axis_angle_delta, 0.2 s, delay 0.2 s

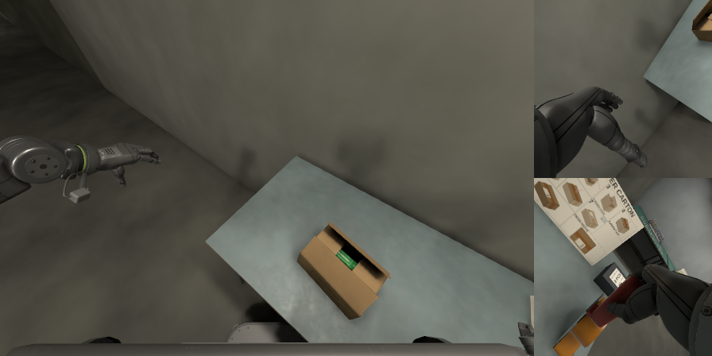R 21 -506 251, -15 11 -98, -60 -80 0, 14, tips 20 24 104, 20 53 105, 1 49 104, -9 36 47, -18 35 43. L 483 339 440, 30 8 -95, -69 71 -15, 81, tips 13 11 103, 18 -89 104, 3 -90 105, -11 -90 103, -23 -88 86. Base. Head 0 50. Camera 128 -1 835, 64 0 -77, 0 -100 0

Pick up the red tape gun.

right position: -0.5 -0.4 2.0; rotation: 0.04 0.05 -1.00 18.8; gripper: 0.0; thumb: -0.2 3.8 -2.0; index: -0.3 -2.1 -0.9; middle: 0.4 -1.5 -0.9; ring: 0.0 -0.1 0.0; little: 0.1 -0.1 0.1
left position: 0.0 0.0 0.0; rotation: -0.91 0.41 -0.01 0.1; thumb: 0.0 0.0 0.0; index: 0.0 0.0 0.0; middle: 0.0 0.0 -0.1; ring: 0.0 0.1 0.0; little: 0.0 0.0 0.0
base: 0.0 0.0 0.0
